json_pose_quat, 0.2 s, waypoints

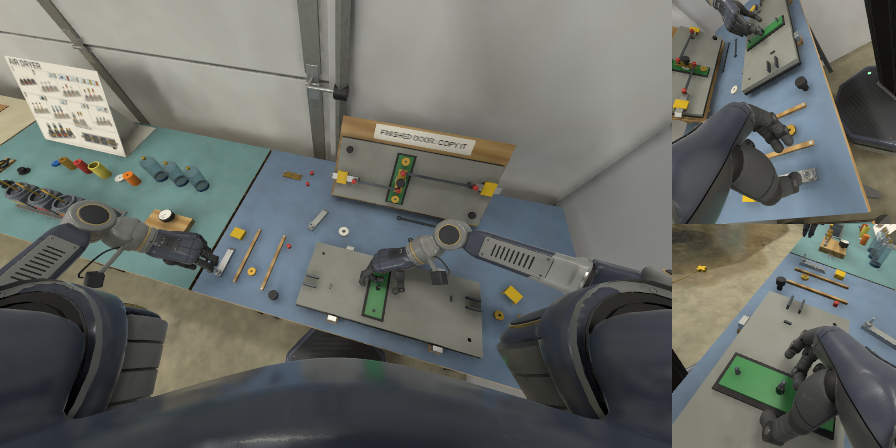R 259 -118 69, -39 10 -92, 25 97 0, 48, tips 17 6 119, 17 92 122, 5 47 97, -10 40 66, -22 39 59. L 302 360 108, 0 0 -100, 0 100 0, 32, tips 15 -24 124, 24 -70 125, 6 -70 125, -10 -40 66, -22 -39 60. Base. Head 0 60. Camera 99 1 692, 50 0 -87, 0 -100 0
{"right": {"position": [0.259, -0.118, 0.069], "rotation": [0.204, -0.123, -0.971, -0.028], "gripper": 0.048, "thumb": [0.017, 0.006, 0.119], "index": [0.017, 0.092, 0.122], "middle": [0.005, 0.047, 0.097], "ring": [-0.010, 0.040, 0.066], "little": [-0.022, 0.039, 0.059]}, "left": {"position": [0.302, 0.360, 0.108], "rotation": [0.002, 0.000, -1.000, 0.001], "gripper": 0.032, "thumb": [0.015, -0.024, 0.124], "index": [0.024, -0.070, 0.125], "middle": [0.006, -0.070, 0.125], "ring": [-0.010, -0.040, 0.066], "little": [-0.022, -0.039, 0.060]}, "base": [0.000, 0.000, 0.000], "head": [0.001, 1.049]}

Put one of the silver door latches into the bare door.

{"right": {"gripper": 0.096, "thumb": [0.015, -0.012, 0.123], "index": [0.023, 0.102, 0.125], "middle": [0.006, 0.105, 0.126], "little": [-0.021, 0.039, 0.058]}, "left": {"thumb": [0.015, -0.023, 0.124]}, "head": [0.002, 1.047]}
